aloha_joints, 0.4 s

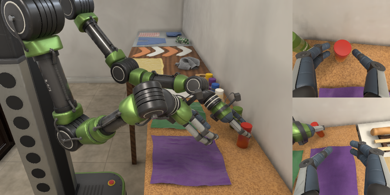R joints 30 5 125 57 -97 70, 569 -340 985, 77 -5 -64, -6 -100 0, 44, tips 0 -31 145, 12 30 147, -12 30 147. L joints -35 38 58 22 -39 93, 746 -211 899, 77 -5 -64, -6 -100 0, 55, tips 0 37 146, 12 -36 147, -12 -36 147. Torso joints 570. Base. Camera 378 -862 1369, 1 89 -45, 100 -3 -2
[-0.614, 0.671, 1.016, 0.385, -0.681, 1.618, 0.44, 0.000, 0.037, 0.146, 0.012, -0.036, 0.147, -0.012, -0.036, 0.147, 0.519, 0.084, 2.177, 0.999, -1.693, 1.217, 0.35, 0.000, -0.031, 0.145, 0.012, 0.030, 0.147, -0.012, 0.030, 0.147, 0.570, 0.000, 0.000, 0.000]

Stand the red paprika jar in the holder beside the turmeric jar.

[-0.610, 0.683, 0.989, 0.399, -0.669, 1.602, 0.40, 0.000, 0.032, 0.146, 0.012, -0.031, 0.147, -0.012, -0.031, 0.147, 0.519, 0.084, 2.177, 0.999, -1.693, 1.217, 0.35, 0.000, -0.030, 0.145, 0.012, 0.030, 0.147, -0.012, 0.030, 0.147, 0.570, 0.000, 0.000, 0.000]
